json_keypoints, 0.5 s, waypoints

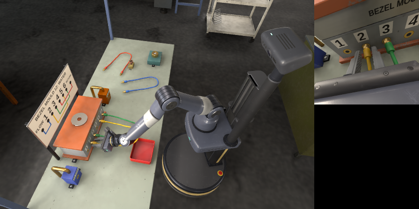R 754 61 902, 85 -26 -47, -30 -95 -1, 27. Base. Camera 523 639 1975, -13 -60 -79, -99 16 4
{"arm": {"points": [652.3, 92.2, 958.3, 760.8, 83.3, 902.5, 746.9, 38.6, 902.3]}, "base": [0.0, 0.0, 0.000]}

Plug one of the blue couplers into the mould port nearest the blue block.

{"arm": {"points": [642.1, 94.7, 973.0, 751.5, 88.3, 917.6, 736.0, 38.4, 917.3]}}
